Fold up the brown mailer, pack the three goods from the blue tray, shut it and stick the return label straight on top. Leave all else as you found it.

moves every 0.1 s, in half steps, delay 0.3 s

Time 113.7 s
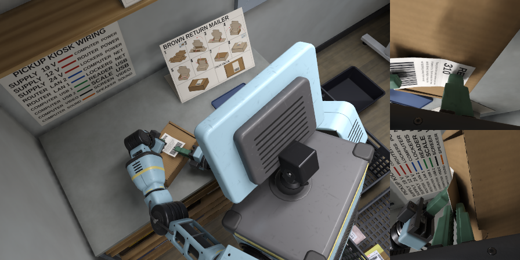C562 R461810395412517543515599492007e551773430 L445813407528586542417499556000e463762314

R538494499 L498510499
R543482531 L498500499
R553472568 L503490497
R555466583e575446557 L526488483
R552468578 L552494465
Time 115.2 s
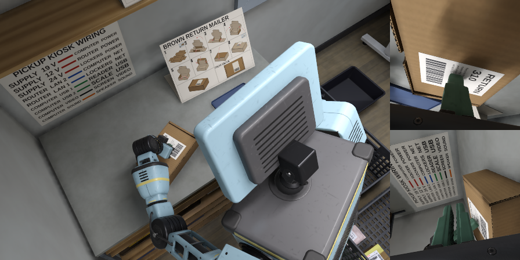C562 R481802413412517543516598492007e573762445 L454811400528587542417500555000e461772304

L502518499
hold
hold
L499512502
hold
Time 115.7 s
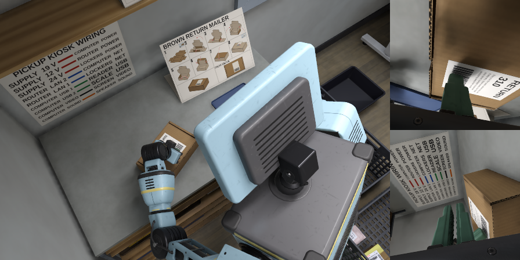C562 R482802412412517543515599492007e573762445 L461813396528586542417500556000e461776298

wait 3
R499502504
hold
hold
R505490518500500500518 L485476481500500500513
R513478533500500500536 L471444458500500500529
R517472541 L459428440
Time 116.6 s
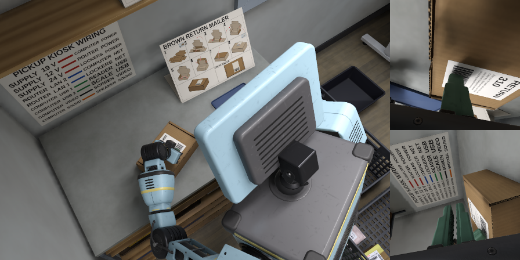C562 R482802413412517543516598492007e573762445 L461813395528586542417500556000e461777298

R520474539500500500538e539462516 L454440428500500500522
R520476539e537462515 L450448423
R517476536 L446450420498502499517
R510488524 L447456418
L451456425500500500500
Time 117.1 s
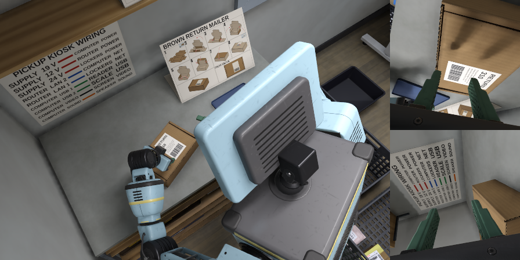C562 R486795422412517544515599492060e583753449 L450798380527586542417499555044e453774285

L470474452
hold
L500500500
hold
hold
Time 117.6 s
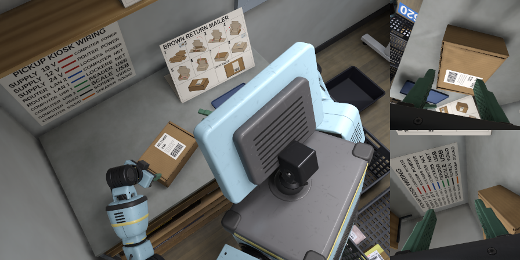C562 R487794425412517544515598492060e586751450 L441790365528587542417500556060e448771274

R501500498
R501500498
R501500496
hold
hold
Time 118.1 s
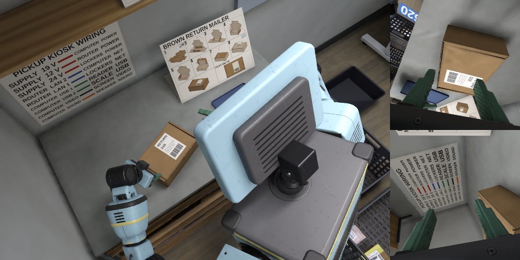C562 R487794425412517544515598492060e586751450 L441790365528587542417500556060e448771274

hold
hold
hold
hold
hold
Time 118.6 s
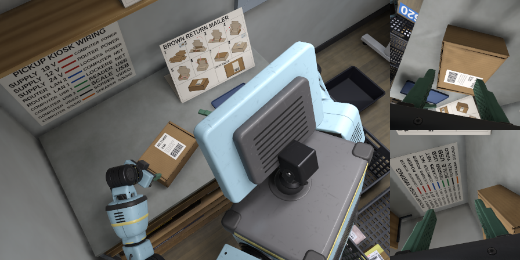C562 R487794425412517544515598492060e586751449 L441790365528587542417500556060e448771274

hold
hold
hold
hold
hold
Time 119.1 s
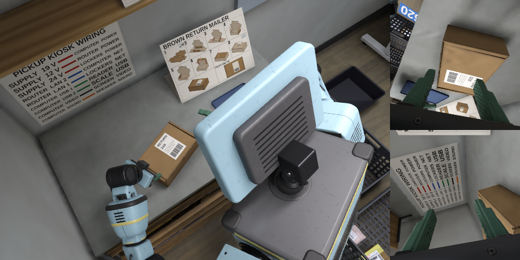C562 R487794425412517544515598492060e586751449 L441790365528587542417500556060e448771274

done
